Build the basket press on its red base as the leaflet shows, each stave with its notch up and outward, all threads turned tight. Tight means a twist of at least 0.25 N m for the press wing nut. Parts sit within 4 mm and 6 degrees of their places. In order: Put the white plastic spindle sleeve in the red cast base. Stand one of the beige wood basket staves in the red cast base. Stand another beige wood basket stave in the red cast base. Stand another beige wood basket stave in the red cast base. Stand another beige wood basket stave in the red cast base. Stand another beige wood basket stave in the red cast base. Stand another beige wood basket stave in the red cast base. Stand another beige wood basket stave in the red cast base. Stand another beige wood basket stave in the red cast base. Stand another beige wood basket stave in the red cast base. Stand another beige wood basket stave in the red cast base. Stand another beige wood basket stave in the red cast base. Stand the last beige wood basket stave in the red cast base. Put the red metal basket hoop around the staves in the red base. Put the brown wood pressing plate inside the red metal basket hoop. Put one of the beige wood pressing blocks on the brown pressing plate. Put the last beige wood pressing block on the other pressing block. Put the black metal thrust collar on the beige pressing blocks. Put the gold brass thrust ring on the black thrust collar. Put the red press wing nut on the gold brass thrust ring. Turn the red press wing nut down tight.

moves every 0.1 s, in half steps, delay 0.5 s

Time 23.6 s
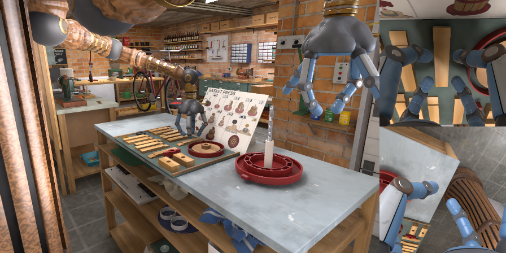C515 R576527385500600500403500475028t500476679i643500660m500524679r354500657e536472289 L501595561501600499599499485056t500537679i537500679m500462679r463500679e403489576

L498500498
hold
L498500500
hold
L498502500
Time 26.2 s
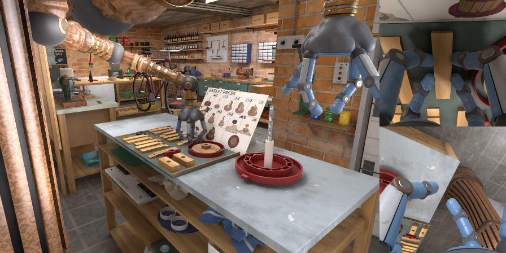C515 R575527385500600500403500475028t500476679i643500660m500524679r354500657e536472289 L501603561500600500599500483039t500531677i528495676m504472676r472504676e405493575

R492498514500492500500 L498478500500498498500i489512495m491510496r512491495
R482496536504480502500 L498440498498494496500
R470494566508464502500 L498412496490476486500t500491496i488514494m490509496r512490495
R458492592510448502500 L498398492476450472500
R448490610512438496500 L496390492456432468500m490509495r512489494
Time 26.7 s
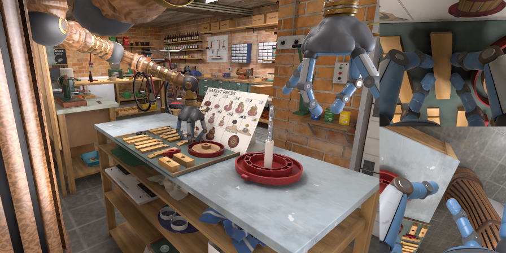C515 R575527385500600500403500475028t500476679i643500660m500524679r354500657e536472289 L501603561500600500599500483039t500530677i528496676m504472676r472504676e405493575

R446490614514434484500 L498386492436426476500
R448492614514434476500e554518568 L500386486424424484500e416554488
R450494612514434474500 L502392474422426492500m488509496r512488494e430556484
R450494612514434476500 L506404456428428498500e440550482
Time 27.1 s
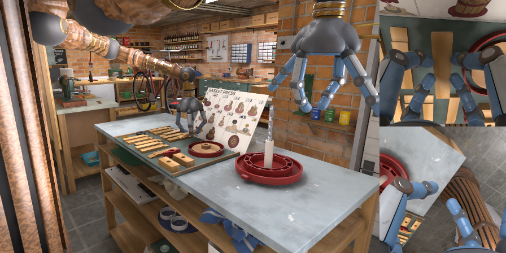C515 R570527399498600505414500450028t500476679i643500660m500524679r354500657e543473297 L502586559512599493599488504039t500531677i529496676m503472676r472503677e393488577

R452492610512434480500 L510418436436432502500e450536484
R454494602512438484500 L514440420446438504500t501491496m487510495r512487494
R458494592514444490500 L516460412458446506500e472494496
R464494584514448494500 L516472408468454506500e486470504
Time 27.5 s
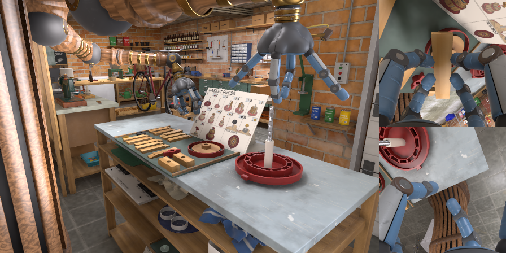C515 R559525425508599515450517415028t500476679i643500660m500524679r354500657e555476312 L503561555538584460578494563039t500531677i529496676m503472676r472503677e372496576

R470494574512456496500 L516482412476462504500
R474496566512462500500 L514488420480468500500
R476496562514464502500 L514490424482470500500e512490504
R472494568516460502500 L512490424480472502500e516520500
